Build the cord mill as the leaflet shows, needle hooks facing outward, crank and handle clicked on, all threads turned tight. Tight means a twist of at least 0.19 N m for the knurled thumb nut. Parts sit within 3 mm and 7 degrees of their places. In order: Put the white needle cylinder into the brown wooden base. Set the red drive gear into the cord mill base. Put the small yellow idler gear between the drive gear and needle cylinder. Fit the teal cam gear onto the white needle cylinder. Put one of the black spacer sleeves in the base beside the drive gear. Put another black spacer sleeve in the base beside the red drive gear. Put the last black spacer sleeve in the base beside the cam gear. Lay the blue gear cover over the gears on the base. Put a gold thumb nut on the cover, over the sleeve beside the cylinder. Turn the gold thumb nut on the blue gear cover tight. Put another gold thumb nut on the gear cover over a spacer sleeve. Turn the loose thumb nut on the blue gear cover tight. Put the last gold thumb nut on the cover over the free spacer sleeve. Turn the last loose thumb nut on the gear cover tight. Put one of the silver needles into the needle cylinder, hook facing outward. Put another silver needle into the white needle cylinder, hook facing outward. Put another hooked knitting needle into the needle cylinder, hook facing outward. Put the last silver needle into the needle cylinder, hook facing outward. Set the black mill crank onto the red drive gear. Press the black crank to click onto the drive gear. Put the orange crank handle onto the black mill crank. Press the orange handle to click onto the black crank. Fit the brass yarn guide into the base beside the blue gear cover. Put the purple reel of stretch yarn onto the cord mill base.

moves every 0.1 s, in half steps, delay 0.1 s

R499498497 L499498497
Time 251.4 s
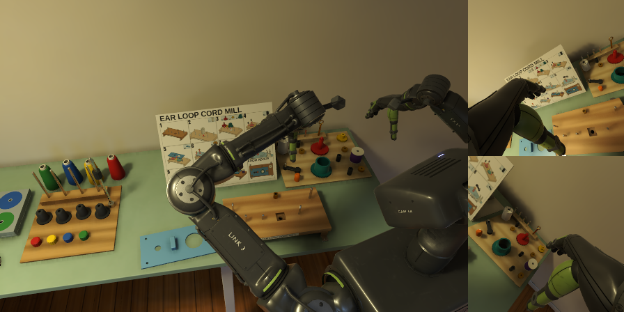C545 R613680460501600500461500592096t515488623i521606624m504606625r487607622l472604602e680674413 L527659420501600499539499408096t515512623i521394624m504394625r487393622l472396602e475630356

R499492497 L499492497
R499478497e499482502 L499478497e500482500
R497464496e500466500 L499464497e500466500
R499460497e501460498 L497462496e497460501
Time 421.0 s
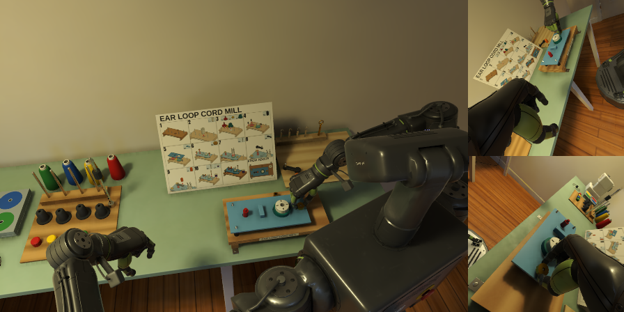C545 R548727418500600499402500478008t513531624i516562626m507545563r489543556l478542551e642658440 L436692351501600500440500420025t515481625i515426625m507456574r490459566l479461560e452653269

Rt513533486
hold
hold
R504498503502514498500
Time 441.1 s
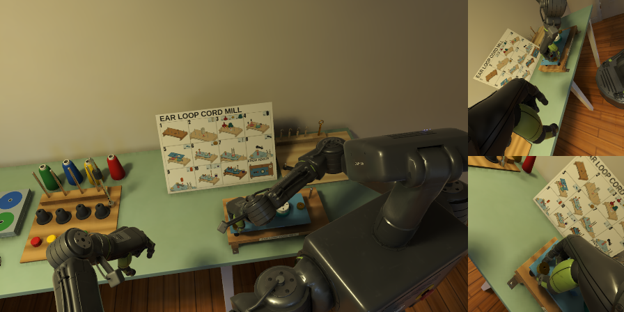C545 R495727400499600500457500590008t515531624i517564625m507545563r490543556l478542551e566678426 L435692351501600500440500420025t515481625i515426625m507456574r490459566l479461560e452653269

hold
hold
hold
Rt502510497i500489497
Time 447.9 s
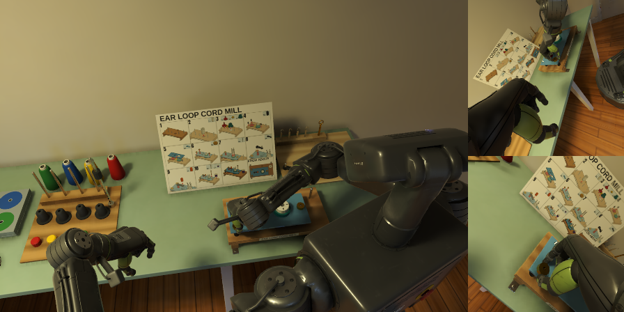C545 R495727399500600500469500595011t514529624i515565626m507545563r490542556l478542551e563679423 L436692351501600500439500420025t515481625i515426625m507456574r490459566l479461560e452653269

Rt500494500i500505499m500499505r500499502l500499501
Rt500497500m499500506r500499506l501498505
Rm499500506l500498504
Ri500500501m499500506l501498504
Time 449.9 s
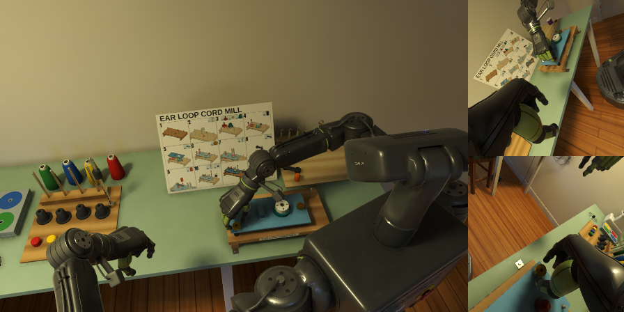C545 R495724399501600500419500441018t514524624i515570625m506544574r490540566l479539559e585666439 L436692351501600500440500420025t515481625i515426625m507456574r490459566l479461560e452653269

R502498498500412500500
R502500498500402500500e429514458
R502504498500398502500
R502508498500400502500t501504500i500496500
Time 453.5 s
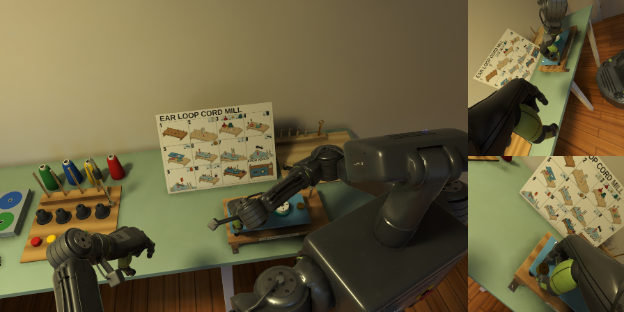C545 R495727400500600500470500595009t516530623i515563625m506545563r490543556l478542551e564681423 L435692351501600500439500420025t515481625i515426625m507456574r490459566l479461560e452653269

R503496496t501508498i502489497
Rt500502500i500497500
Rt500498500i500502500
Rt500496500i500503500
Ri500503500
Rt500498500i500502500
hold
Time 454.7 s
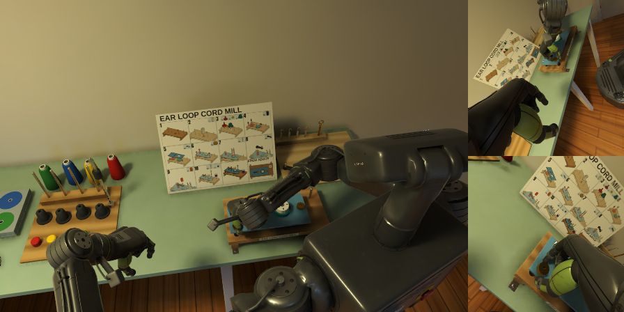C545 R495726399500600500469500595017t516525624i515569626m506544568r490541559l478541554e564681422 L435692351501600500440500420025t515481625i515426625m507456574r490459566l479461560e452653269

R504488501500444500500m500500502l500500503
R504486501500420500500m500500502r500500502l500500502e550470547
R502488500500406500500m500500502r500500502e562466551
R502492498500400502500m500500502r500500502e568470548
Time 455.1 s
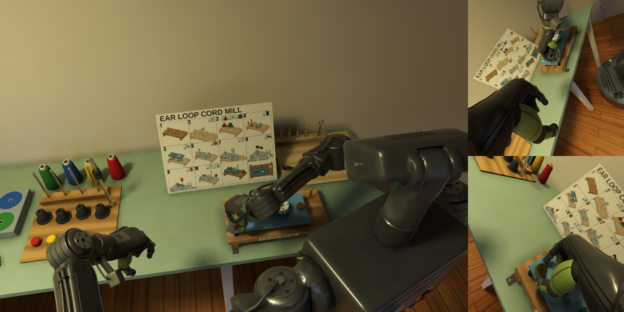C545 R495724399501600500429501571018t515524625i515570626m507544571r490540563l478540558e571677430 L436692351501600500439500420025t515481625i515426625m507456574r490459566l479461560e452653269

R502496498500400502500m500500502r500500502l501500501
R502496500500402500500m500500502
R502496500498404500500e531462521
R500496500498414502500m500500502l500499501
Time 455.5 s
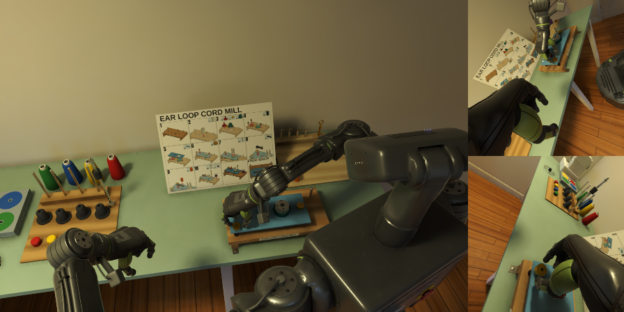C545 R495724399501600501400501505018t515524625i515570626m507544573r490540566l479540559e584671438 L436692351501600500440500420025t515481625i515426625m507456574r490459566l479461560e452653269

R500496500498424502500
R502498500498428502500
R502496500500426502500
R502498500500424502500e470514486
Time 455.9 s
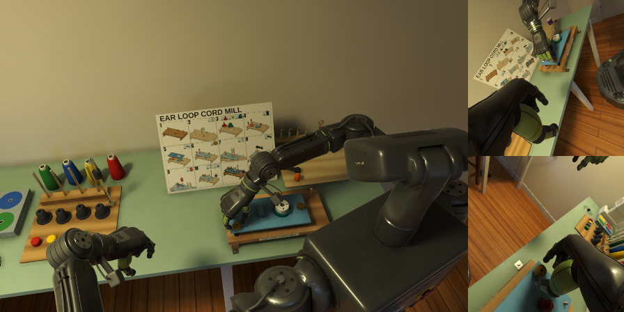C545 R495724399501600500414501450018t515524625i515570626m507544574r490540566l478539560e586667439 L435692351501600500440500420025t515481625i515426625m507456574r490459566l479461560e452653269

R502498498500418500500
R502500498500408500500
R503502496500400500500
R502506498500398502500t500502500i500498500e409498443
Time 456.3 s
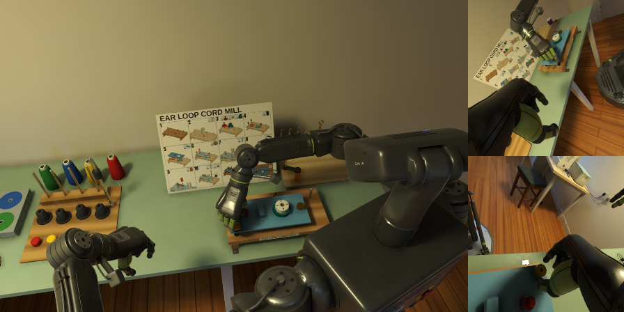C545 R495724399501600500461500408018t515524625i515570626m507544574r490540566l478539560e577671435 L435692351501600500440500420025t515481625i515426625m507456574r490459566l479461560e452653269

R502508498500408502500t500506500i500494500
R502510500502424500500
R504508499502450500500t500505500i500494500
Rt500499500i500494500
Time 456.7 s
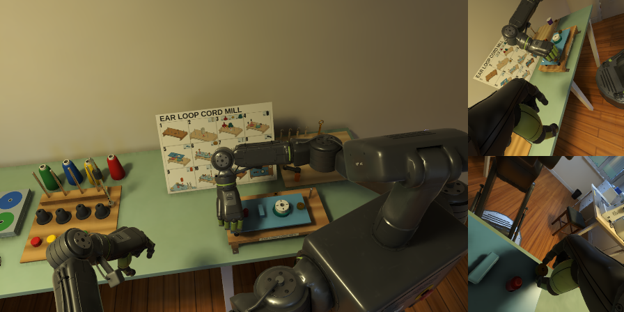C545 R495726399500600500522499402012t515528625i515565626m507544574r490540566l478539560e560671423 L435692351501600500439500420025t515481625i515426625m507456574r490459566l479461560e452653269

R504500501i500494500
Rt500505499i500496499
Rt501513497i502491497m500500498r500500498l501500498
Rt501519495i502486495m500500497r500500497
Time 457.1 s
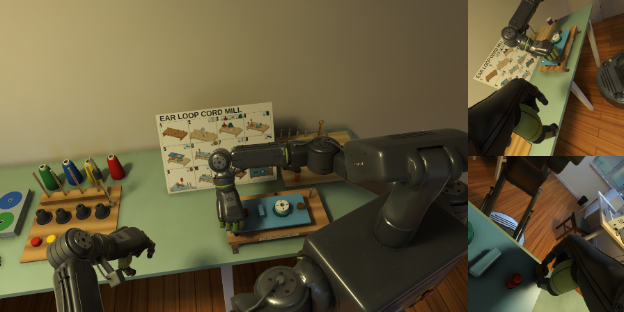C545 R495726399500600500526500403011t515527625i515562626m507544574r490540566l478539560e558671421 L436692351500600500440500420025t515481625i515426625m507456574r490459566l479461560e452653269

R502498500500514500500t501515496i502487496l501501497
R502498500500540500500i502487495m500500497r500500497
R502498500500566500500m500500497r500500497l501500497e556508546
R504498501500586500500m500500497l500500498
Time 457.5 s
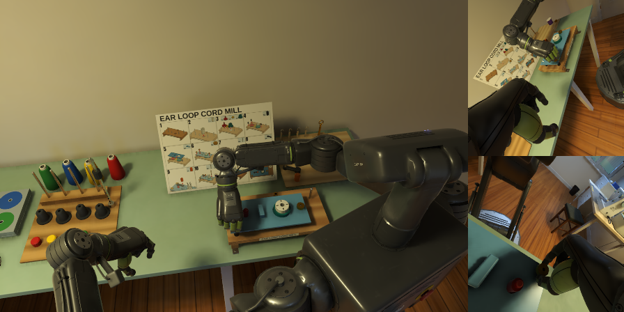C545 R495727399501600500506500400009t515529624i515562625m507544571r490540562l479540556e561672424 L435692351501600500439500420025t515481625i515426625m507456574r490459566l479461560e452653269

R504498501500598500500t502514496i502486496m500500497r500500497l500500498
R502498500500602502500t503516495i502484495m500500497l500500498e578490549
R502496500500596502500t504517495i503482494m500500497r500501497l500501498
R504496499500584502500t503517495m500500497l500501498
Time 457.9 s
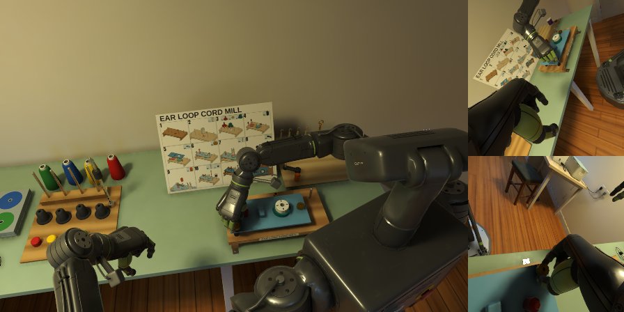C545 R495727399501600500440501420009t514530624i515563626m507544567r490540559l479540554e578672435 L436692351501600500440500420025t515481625i515426625m507456574r490459566l479461560e452653269

R502498498500574502500m500500497r500501498l500501498
R504498499500572502500m500500497r500501498e521484511
R505498497500572500500e516526502
R505498497500574500500e508570489
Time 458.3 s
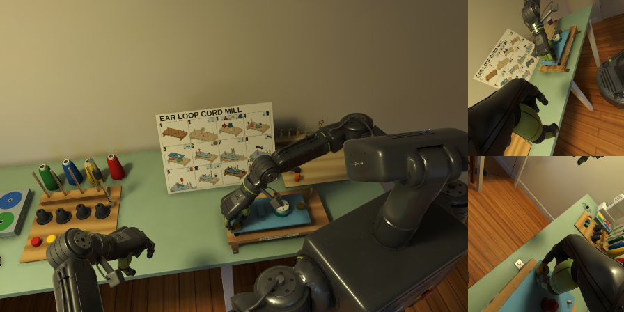C545 R495727399500600500407500464008t514530624i516563626m507544563r490541557l478541552e585666440 L435692351501600500440500420025t515481625i515426625m507456574r490459566l479461560e452653269

R504498499500586500500t505517495m500501499r499502499l500501499e493576479
R504498499500598500500
R504498499500602500500
R502498498502602498500
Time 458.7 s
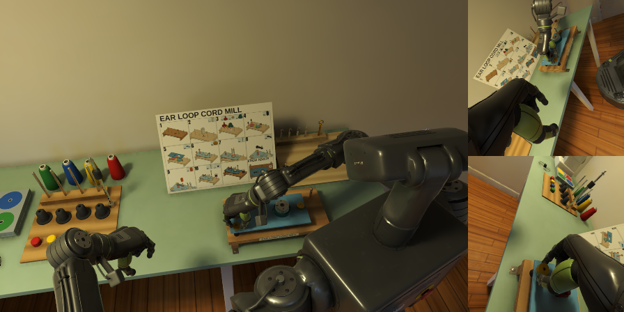C545 R495727399500600499404500529009t515531624i516563626m507545562r490543556l478542551e585680436 L435692351501600500440500420025t515481625i515426625m507456574r490459566l479461560e452653269

R503498496502602498500
R503498496502600498500e418500448
R503498496500586498500e429486456
R503498496502566498500e444478466
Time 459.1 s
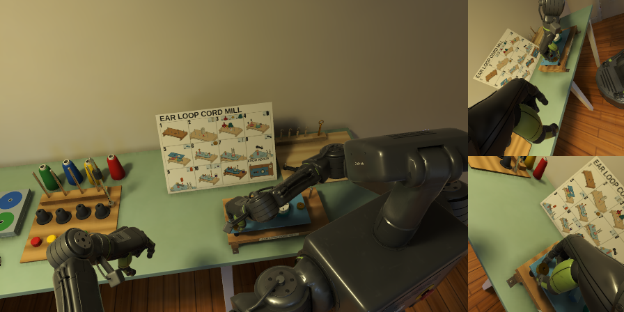C545 R495727400500600499448500585009t515530624i516563626m507545562r490543555l478542551e571684427 L436692351501600500439500420025t515481625i515426625m507456574r490459566l479461560e452653269

R505498497502538498500
hold
hold
Rt502512497i501486496
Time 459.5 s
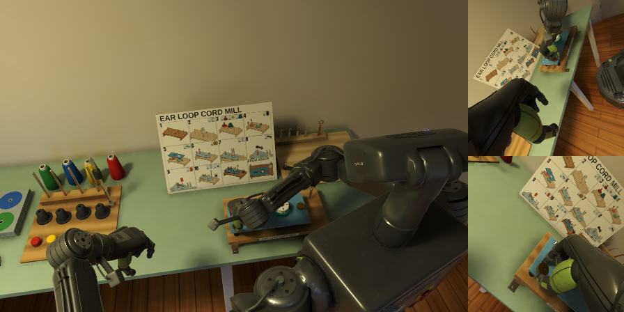C545 R495727400499600500469500595009t516530624i516563626m507545562r490543555l478542551e564682423 L435692351501600500440500420025t515481625i515426625m507456574r490459566l479461560e452653269

Rt500504499i500495499
R503496496t500499500i500501500
Rt500497500i501503500
R502498498t500495500i501504500
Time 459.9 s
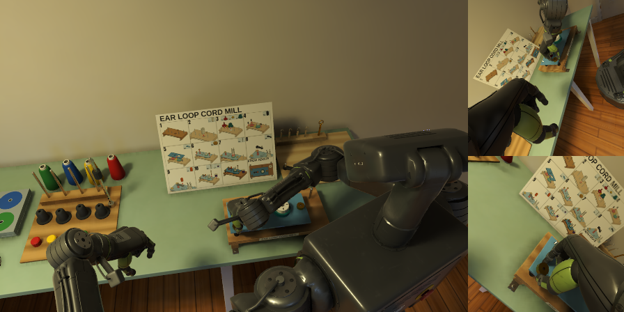C545 R495726399500600500469500595011t516530624i515566626m507545562r490543555l478542551e564681422 L435692351501600500439500420025t515481625i515426625m507456574r490459566l479461560e452653269

Rt499494500i500505499m500499505r500498504l501498504
R502498500m500498507l500499503
Ri499502500m499499508r500498507l501498506
Rm499500507r500500504l500499502
